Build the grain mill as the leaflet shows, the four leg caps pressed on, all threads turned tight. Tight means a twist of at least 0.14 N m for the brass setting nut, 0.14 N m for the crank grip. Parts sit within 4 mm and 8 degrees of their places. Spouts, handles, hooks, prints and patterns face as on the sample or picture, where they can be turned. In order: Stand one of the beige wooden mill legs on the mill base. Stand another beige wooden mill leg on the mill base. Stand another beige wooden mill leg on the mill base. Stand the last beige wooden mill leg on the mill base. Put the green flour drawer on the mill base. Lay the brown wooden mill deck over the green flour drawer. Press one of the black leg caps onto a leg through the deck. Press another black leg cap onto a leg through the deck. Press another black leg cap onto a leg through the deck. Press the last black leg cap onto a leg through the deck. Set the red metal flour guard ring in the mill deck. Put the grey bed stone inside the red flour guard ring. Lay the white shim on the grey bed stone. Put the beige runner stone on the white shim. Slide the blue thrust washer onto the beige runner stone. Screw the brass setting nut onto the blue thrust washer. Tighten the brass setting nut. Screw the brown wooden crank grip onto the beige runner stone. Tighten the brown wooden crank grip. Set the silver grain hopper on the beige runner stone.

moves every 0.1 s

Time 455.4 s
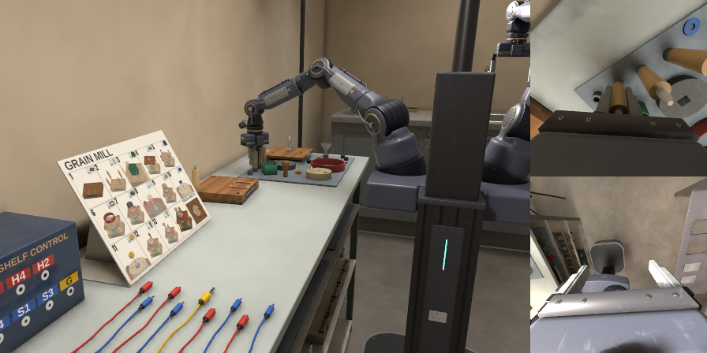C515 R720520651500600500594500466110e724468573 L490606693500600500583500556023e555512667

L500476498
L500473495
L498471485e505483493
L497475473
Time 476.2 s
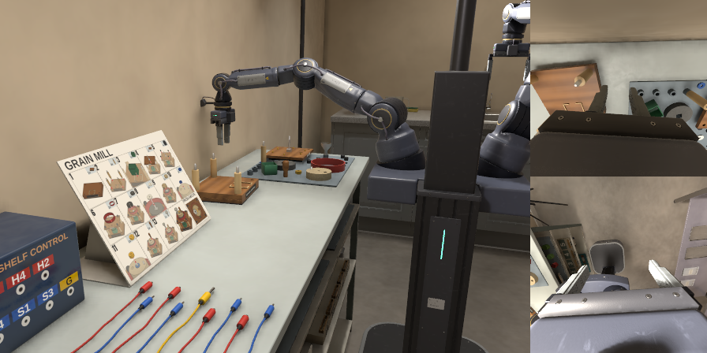C515 R725519668500600500594500466110e729467590 L460580668500600500542500591039e539512662

L530498538500495500500
L532498540500495500500
L534498541500494500500
L534499541500494500500
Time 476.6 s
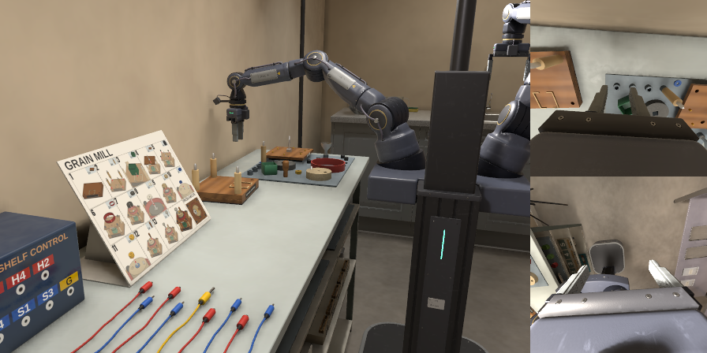C515 R725520668500600500594500466110e729467590 L473580685500600500535500594039e550506671

L533499541500494500500e525495520
L533499541500494500500
L533499541500494500500
L532499540501494499500
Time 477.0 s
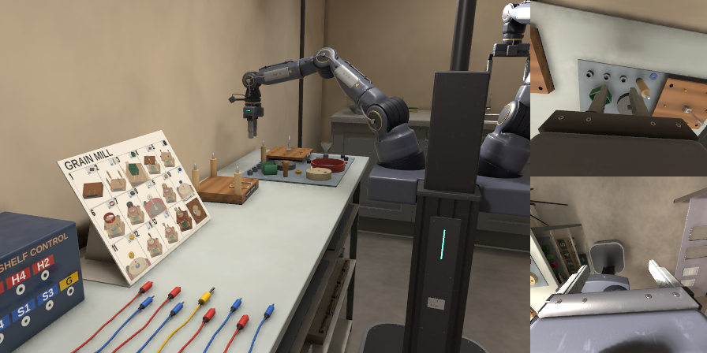C515 R725520668500600500594500466110e729467590 L487580703499600500526501597039e561504679

L528500534501495499500
L522502527500496500500
L514506517
L506509507
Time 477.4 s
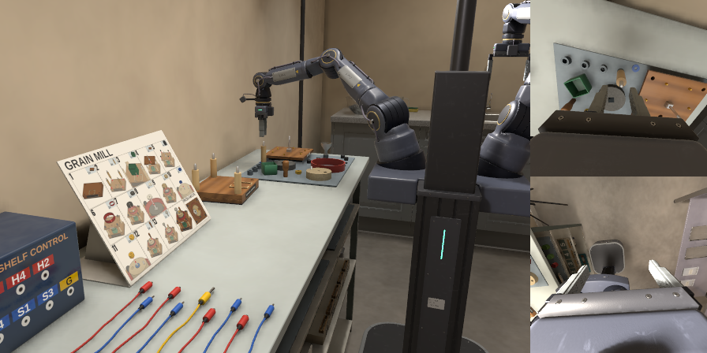C515 R725520668500600500594500466110e729467590 L498582718500600500519501598039e566505683

L502507500
hold
hold
hold
hold
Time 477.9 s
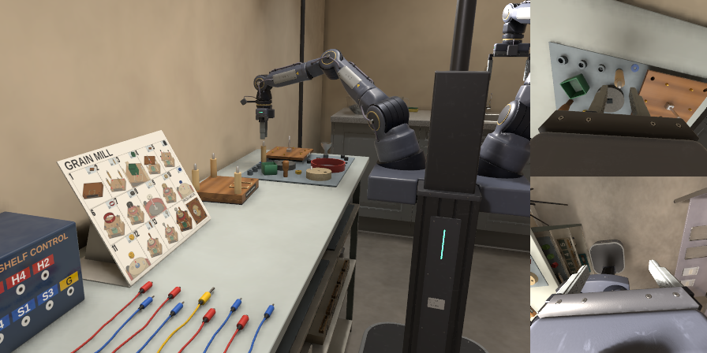C515 R725520668500600500594500466110e729467590 L499584719500600500519500598039e566505684

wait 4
L500498498
hold
hold
L501499499
L501503500
L501509501
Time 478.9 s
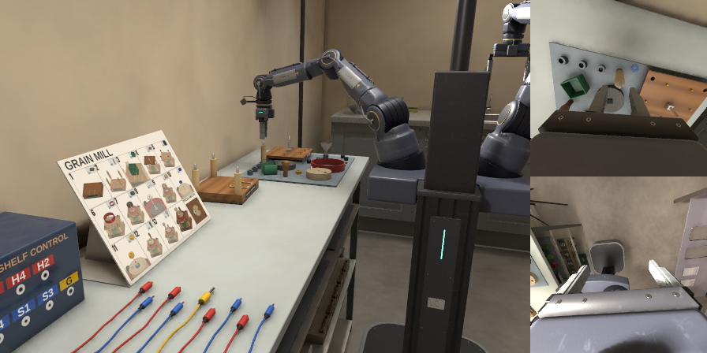C515 R725520668500600500594500466110e729467590 L499584719500600500519500598039e566505684

L501520501
L501532500
L501539499e498520510
L500538499
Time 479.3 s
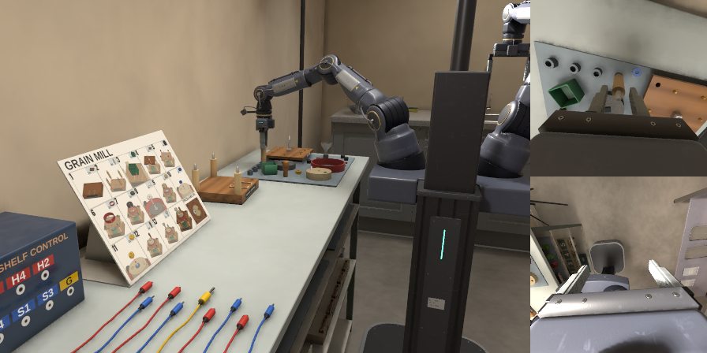C515 R725520668500600500594500466110e729467590 L499597719500600500519500598039e565512687

L500530498
L500521498
L501511499
L501503499
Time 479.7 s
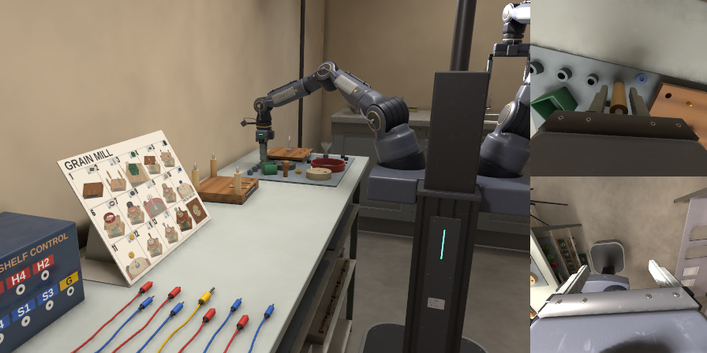C515 R725520668500600500594500466110e729467590 L499607719500600500519500598039e564517688

hold
hold
L500498499500500500472
hold
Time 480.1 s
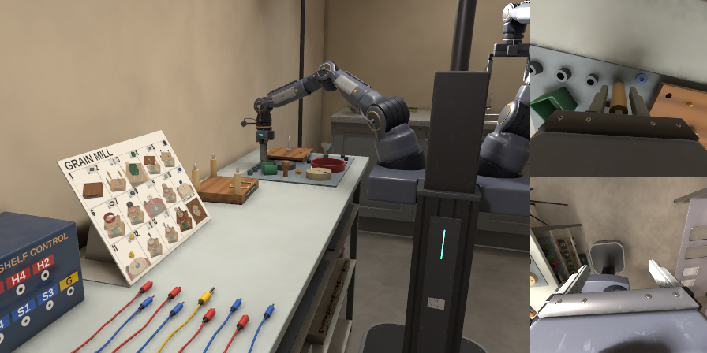C515 R725520668500600500594500466110e729467590 L499607719500600500519500598039e564517688

L501499499
hold
hold
hold
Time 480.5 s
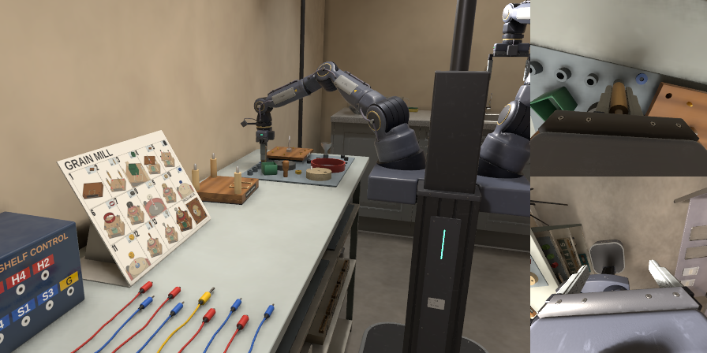C515 R725520668500600500594500466110e729467590 L499607719500600500519500598023e564517688

hold
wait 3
L500492499
L500485498
L500477493
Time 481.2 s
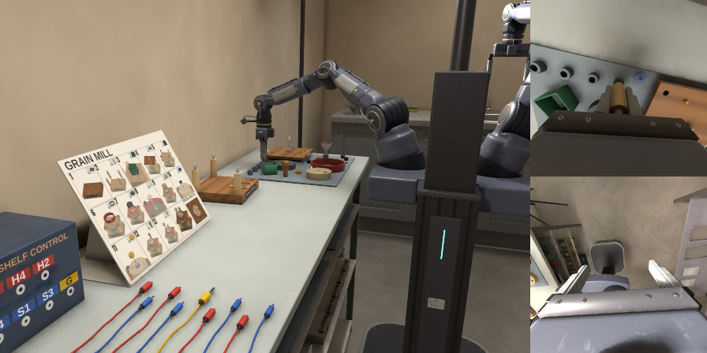C515 R725520668500600500594500466110e729467590 L499603719500600500519500598023e564515688

L499473484500499500500
L497476469500497500500
L495484456500496500500
L494488449500496500500e500478486
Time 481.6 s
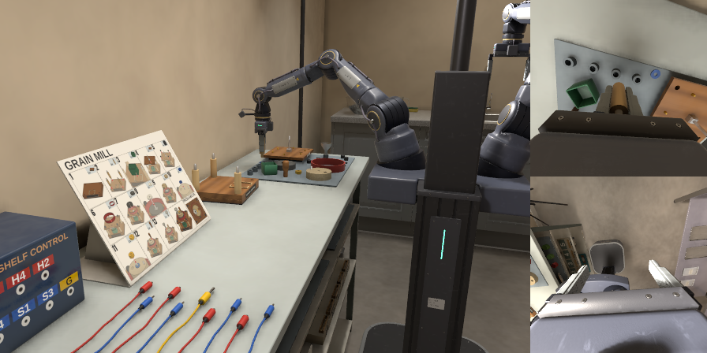C515 R725520668500600500594500466110e729467590 L497596707500600500516500599023e565505683

L494490445500496500500e498480485
L494493447500496500500
L494494444500495500500
L494496446500495500500
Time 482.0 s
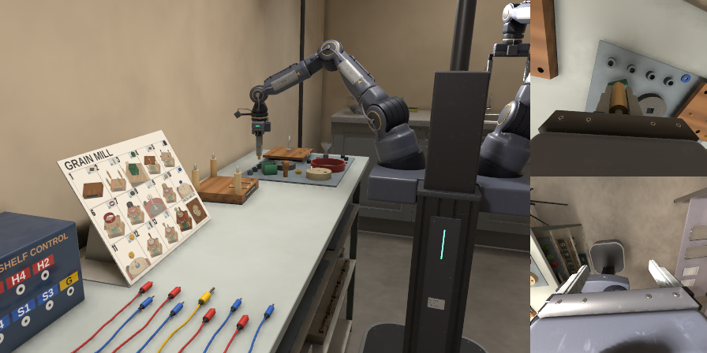C515 R725520668500600500594500466110e729467590 L494592681500600500508500600023e563497676

L494497444500496500500
L494498444500496500500
L493498444500495500500e489496485
L494498445499495500500
